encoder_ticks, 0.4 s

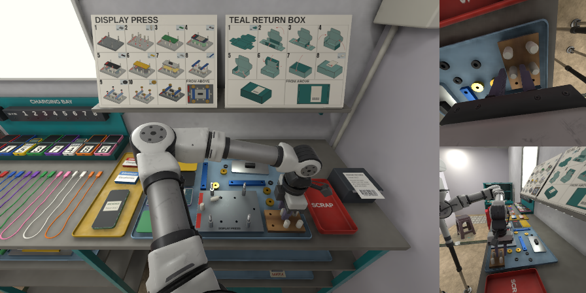R joints -30 103 94 123 80 80 -2, 583 -210 35, -1 1 -100, -100 1 1, 29. Torso joints 638. Base. Head 0 38. Camera 256 0 562, 79 0 -62, 0 -100 0
1710,3224,3118,3447,2963,2959,2031,29,638,0,0,2048,2048,2481

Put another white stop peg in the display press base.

1711,3222,3121,3448,2966,2957,2030,7,638,0,0,2048,2049,2481
